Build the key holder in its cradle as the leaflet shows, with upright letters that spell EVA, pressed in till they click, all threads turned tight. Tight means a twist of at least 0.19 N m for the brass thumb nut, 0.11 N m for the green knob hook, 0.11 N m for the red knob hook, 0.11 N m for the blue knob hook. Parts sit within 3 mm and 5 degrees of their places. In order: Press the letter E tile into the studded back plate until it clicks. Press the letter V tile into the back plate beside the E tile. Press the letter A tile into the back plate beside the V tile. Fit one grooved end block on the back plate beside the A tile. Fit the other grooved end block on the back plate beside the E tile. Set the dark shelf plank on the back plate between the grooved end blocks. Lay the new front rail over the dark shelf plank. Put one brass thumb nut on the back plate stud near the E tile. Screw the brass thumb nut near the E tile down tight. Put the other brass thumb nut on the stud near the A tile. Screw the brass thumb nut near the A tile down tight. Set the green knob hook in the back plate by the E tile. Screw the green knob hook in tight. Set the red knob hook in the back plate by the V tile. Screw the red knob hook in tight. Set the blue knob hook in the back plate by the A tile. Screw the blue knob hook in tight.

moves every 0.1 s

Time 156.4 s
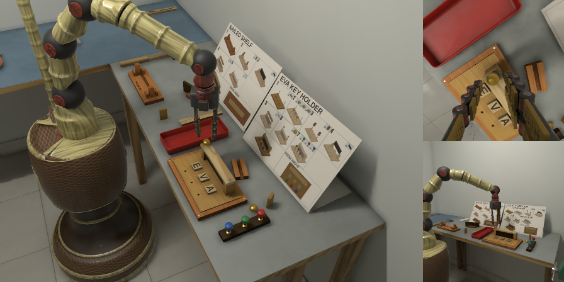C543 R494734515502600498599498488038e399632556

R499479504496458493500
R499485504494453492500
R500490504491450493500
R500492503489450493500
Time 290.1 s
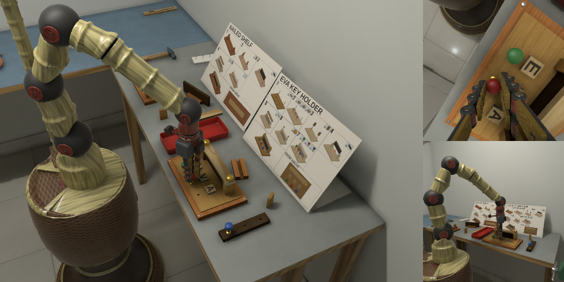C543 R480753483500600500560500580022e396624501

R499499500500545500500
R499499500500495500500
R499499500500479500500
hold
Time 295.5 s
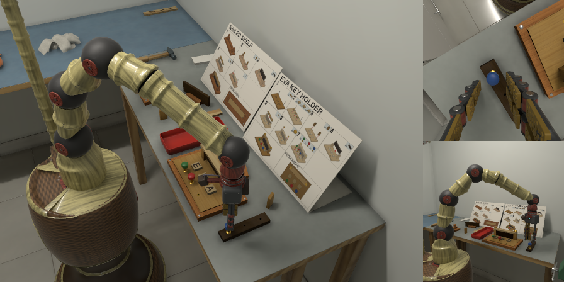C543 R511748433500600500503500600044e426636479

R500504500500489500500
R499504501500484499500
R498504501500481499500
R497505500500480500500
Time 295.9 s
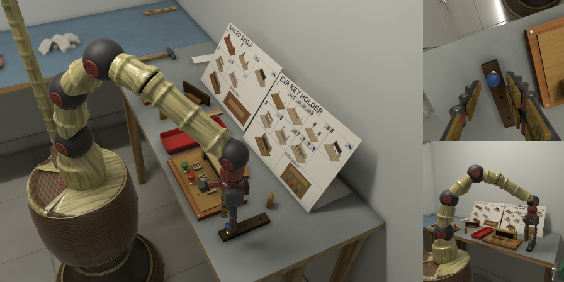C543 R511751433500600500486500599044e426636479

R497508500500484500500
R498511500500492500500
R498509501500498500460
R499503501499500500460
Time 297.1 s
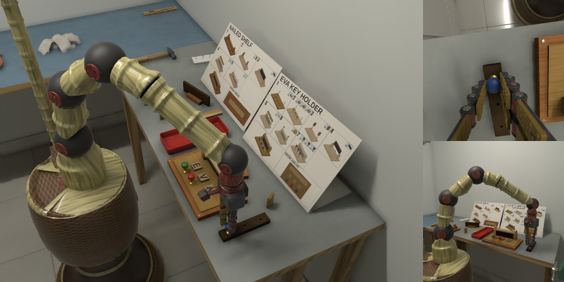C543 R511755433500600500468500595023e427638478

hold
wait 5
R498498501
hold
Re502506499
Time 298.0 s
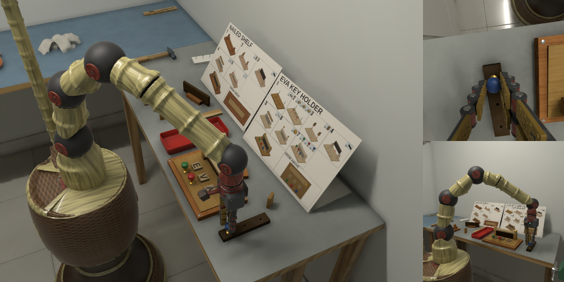C543 R511755433500600500468500595023e427638479

hold
hold
R498488501
R498477502499497498500
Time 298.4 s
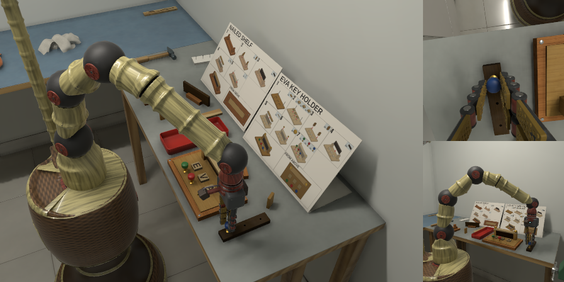C543 R510753433501600500468501595023e426638479

R495469506496488493500
R491469512493478489500
R487473518490470486500
R485481521488464487500
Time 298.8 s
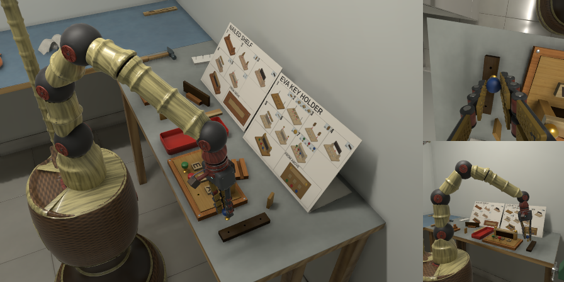C543 R508742438515599492444515581023e411630488

R483488523488461492500
R483492525488460497500
R482494527489459502500
R480496528491459506500
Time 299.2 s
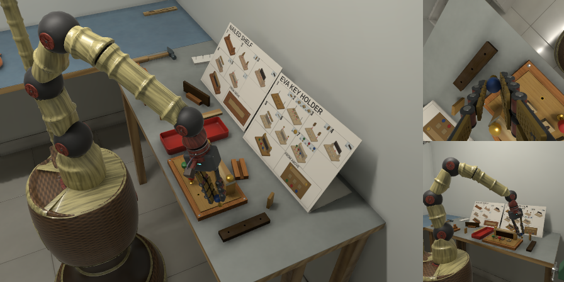C543 R500739450527596488408529526023e396627497

R479498528492459508500
R479500528494459510500
R479503528496460512500
R480506527498461514500
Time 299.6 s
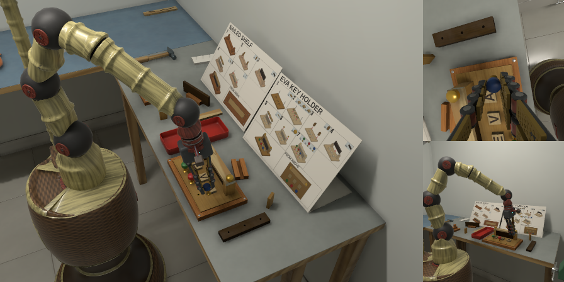C543 R492740461518598494406515468023e391626500

R482511525500464515500
R484515522501468514500
R488519515502479510500
R492519509502491506500
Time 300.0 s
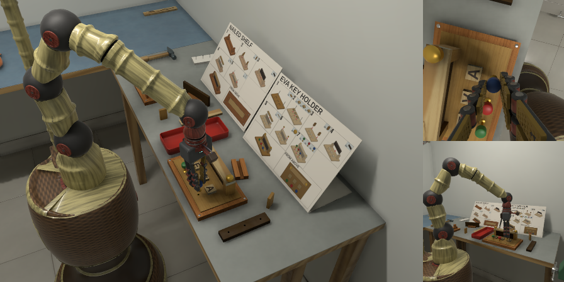C543 R487747469502600499424501435023e397626499

R496511504
R498503501500499501500
hold
R499498501500500500500
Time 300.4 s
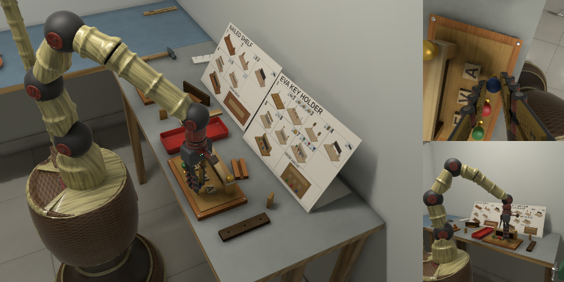C543 R486749470500600499425500434023e399627498

hold
hold
R499501500
R499503500500500499500
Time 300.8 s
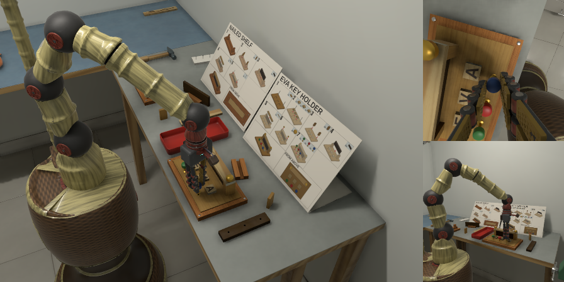C543 R486750470500600499425500434023e399627498

R499504500
R499503500
hold
R499500501
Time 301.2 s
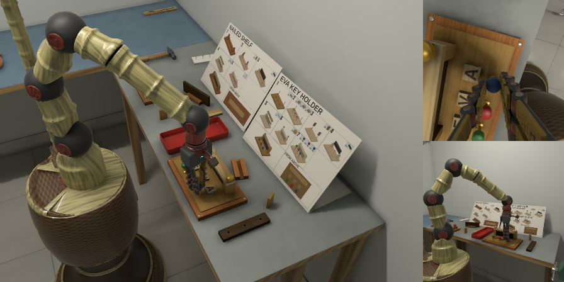C543 R486752470501600500425500434023e400627498

hold
R498499501
R498499500
hold
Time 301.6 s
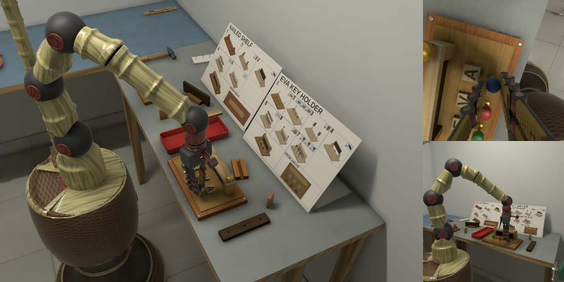C543 R486752470501600500425501434023e400627498

R499498499
hold
R500498500
R500499500
hold
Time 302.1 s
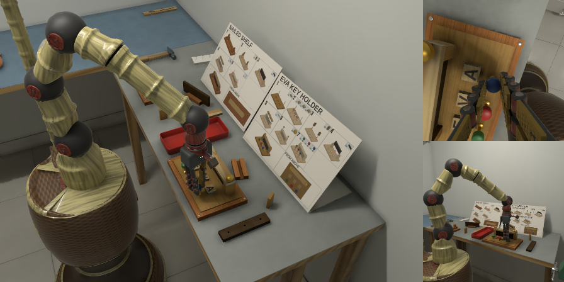C543 R486752470501600500425500434023e400627498

R499500500
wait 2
R499499499
R500498497
R500498497500500500500
hold
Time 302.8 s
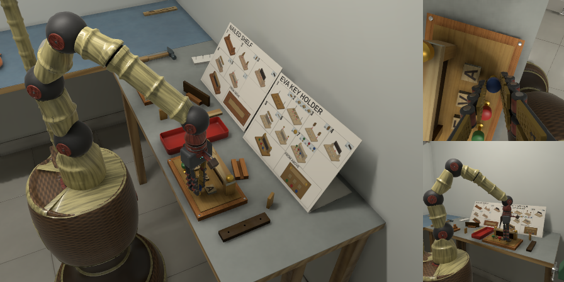C543 R486752470500600500425500434023e401628498

hold
R499499499
R498499500
R498499501
hold
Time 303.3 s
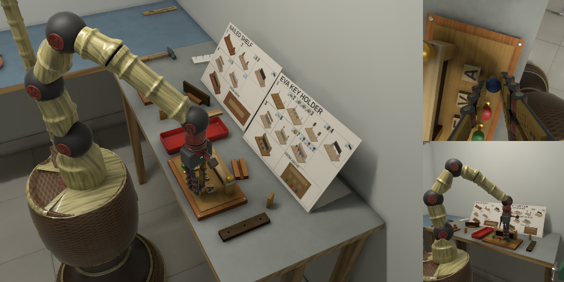C543 R486752470501600500425500434023e400627498

hold
R499499500500523500500
R499499499501547501500
R499499499501557501500
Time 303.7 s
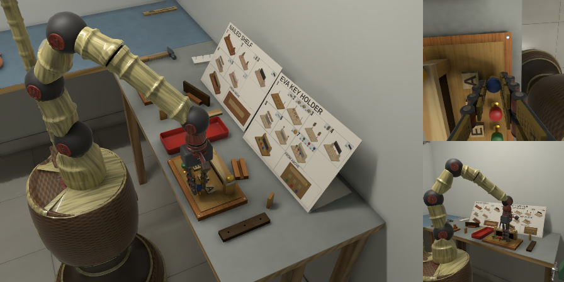C543 R486752470500600501404500471023e400627498

R499499499500557501500
R499499499499558500500
R498499499499558500500e500504500
R498499499500558501500
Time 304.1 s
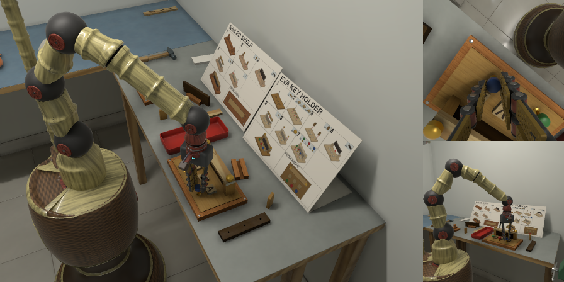C543 R487752470501600500414501552023e400628498

R498499499500558501500
R498499500500558501500
R498499500500555501500
R498499500500542500500
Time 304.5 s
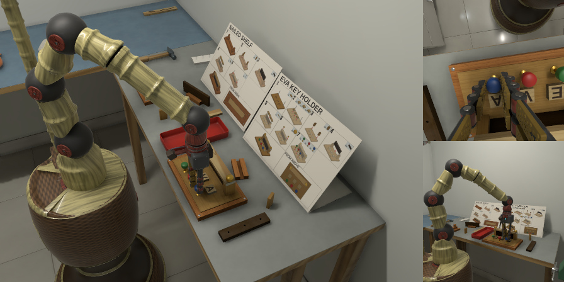C543 R487752470500600500478500597023e400628498

R498499500500528500500
R498499500500521500500
R498499500500519501500
R498499500500519501500
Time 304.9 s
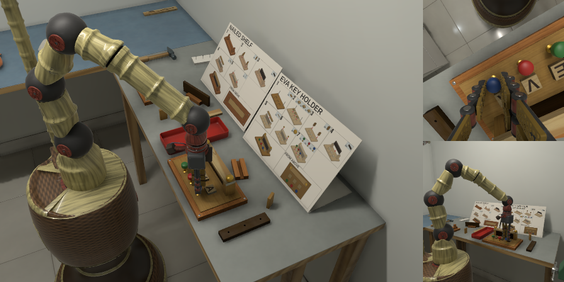C543 R487752469500600500509500600023e400628498

R498499501500522500500
R498499501500534500500
R498499501500548500500
R498499501500556500500
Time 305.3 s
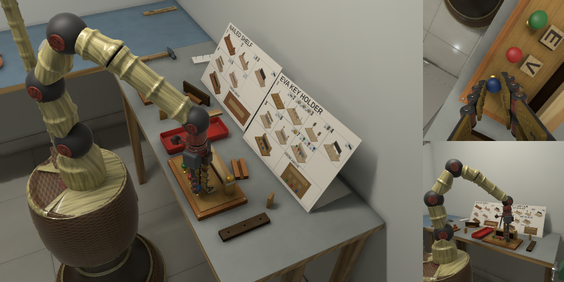C543 R486752469500600499560500580023e400628498

R498499501500558500500
R498499501500558500500
R498499501500558500500
R499499501500558500500
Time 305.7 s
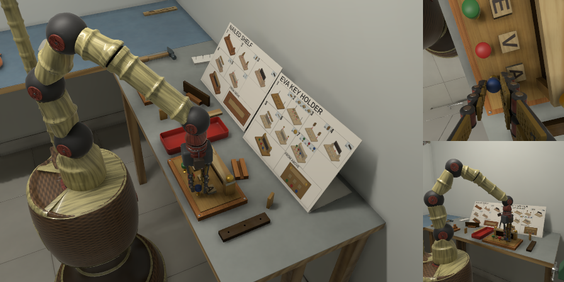C543 R486752469500600499600500508023e400628498

R499499501500558500500
R499499501500558500500
R499499501500558500500
R499499501500558500500
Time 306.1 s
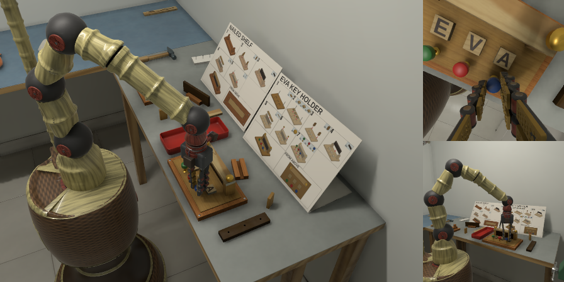C543 R486752469500600500573500431023e401628498

R500499501500558500510
R500499501500558500500
R500499501500550500500
R500498500500510500500
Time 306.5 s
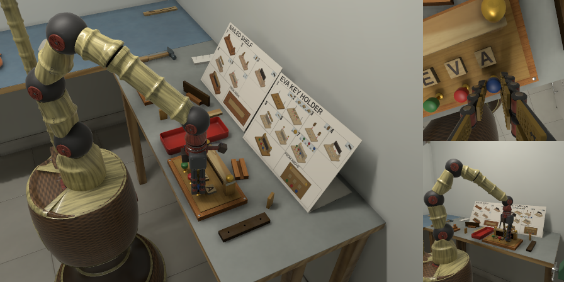C543 R486752470500600500508500400024e401628498

R500498500500467500500
R499498500500444500500
R498498501501440499500
R498498501501439499500
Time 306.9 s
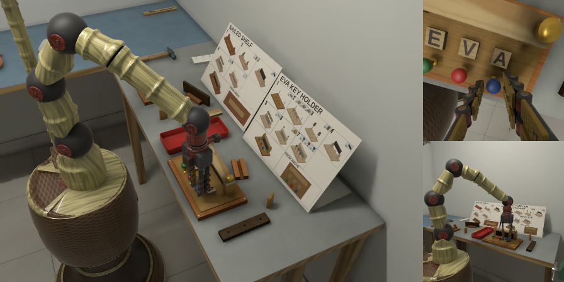C543 R486752470500600500568500427033e401628498

R498498500500439500500
R499498500500440500500
R499499500500440500500
R499499500500440500500
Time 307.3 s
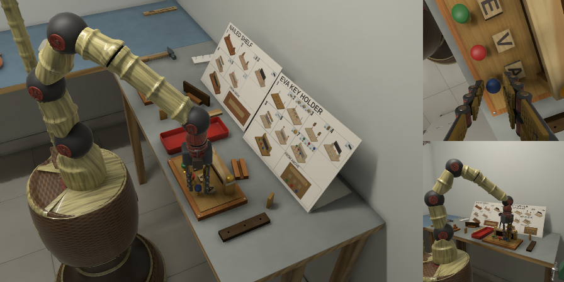C543 R486752470500600500599500517033e401628498

R499499500500439500500
R499498500500439500500
R499498500500440499500
R498498501500440499500
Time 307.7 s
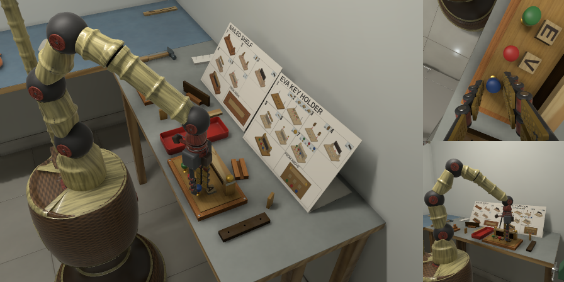C543 R486752469500600500550500586033e401628498

R498498501500440500500
R499499500500440500500
R500499500500440500500
R499499500500440500500
